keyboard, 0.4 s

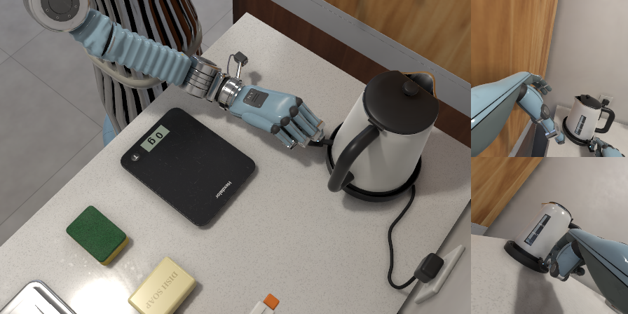R 140 830 463, 56 79 -26, 65 -61 -45, 0, tips 23 81 83, 19 90 127, 6 69 82, -10 63 72, -22 61 63. L 182 576 721, -12 63 -77, -96 12 24, 108, tips 16 -23 126, 25 -155 127, 7 -155 127, -11 -156 122, -28 -156 103. Camera 874, -1 89 45, 100 1 0

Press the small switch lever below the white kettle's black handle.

R> a30 r51 w14 index 1 0 0
